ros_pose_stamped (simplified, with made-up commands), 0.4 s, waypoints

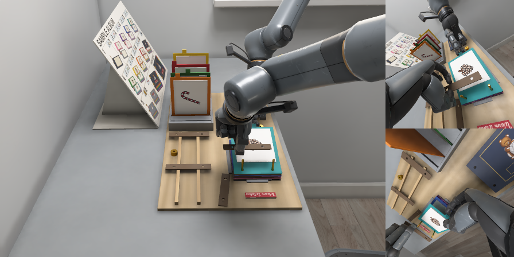R 496 -51 80, -8 97 -25, 11 -24 -97, 15, tips 17 31 124, 25 63 125, 6 62 125, -13 40 65. L 541 88 82, 0 0 -100, -30 96 0, 6, tips 17 -30 108, 25 -60 109, 6 -45 63, -14 -43 56. Base. Camera 551 816 582, 10 -84 -53, -99 -11 -1
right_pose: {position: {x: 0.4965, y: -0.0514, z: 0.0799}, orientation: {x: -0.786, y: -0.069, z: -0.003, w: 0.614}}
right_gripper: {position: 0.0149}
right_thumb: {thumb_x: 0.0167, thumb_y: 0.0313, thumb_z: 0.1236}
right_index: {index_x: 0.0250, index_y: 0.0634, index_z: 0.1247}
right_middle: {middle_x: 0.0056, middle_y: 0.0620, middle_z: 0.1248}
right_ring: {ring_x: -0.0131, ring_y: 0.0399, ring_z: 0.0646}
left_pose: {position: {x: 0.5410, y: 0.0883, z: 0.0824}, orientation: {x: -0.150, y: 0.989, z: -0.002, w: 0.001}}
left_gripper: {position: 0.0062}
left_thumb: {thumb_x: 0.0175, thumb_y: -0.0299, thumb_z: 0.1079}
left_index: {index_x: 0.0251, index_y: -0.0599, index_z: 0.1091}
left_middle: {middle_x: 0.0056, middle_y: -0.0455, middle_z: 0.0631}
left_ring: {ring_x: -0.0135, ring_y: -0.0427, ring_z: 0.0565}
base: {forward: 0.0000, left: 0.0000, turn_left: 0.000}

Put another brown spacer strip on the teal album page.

right_pose: {position: {x: 0.5031, y: -0.0657, z: 0.1349}, orientation: {x: -0.823, y: -0.071, z: -0.003, w: 0.563}}
right_gripper: {position: 0.0041}
right_thumb: {thumb_x: 0.0177, thumb_y: 0.0404, thumb_z: 0.1212}
right_index: {index_x: 0.0248, index_y: 0.0577, index_z: 0.1236}
right_middle: {middle_x: 0.0056, middle_y: 0.0563, middle_z: 0.1232}
right_ring: {ring_x: -0.0132, ring_y: 0.0406, ring_z: 0.0654}
left_pose: {position: {x: 0.5163, y: 0.0936, z: 0.0724}, orientation: {x: -0.149, y: 0.989, z: -0.001, w: -0.001}}
left_gripper: {position: 0.0000}
left_thumb: {thumb_x: 0.0183, thumb_y: -0.0418, thumb_z: 0.1027}
left_index: {index_x: 0.0241, index_y: -0.0490, index_z: 0.1031}
left_middle: {middle_x: 0.0056, middle_y: -0.0455, middle_z: 0.0630}
left_ring: {ring_x: -0.0134, ring_y: -0.0428, ring_z: 0.0564}
base: {forward: -0.0001, left: 0.0000, turn_left: 0.000}
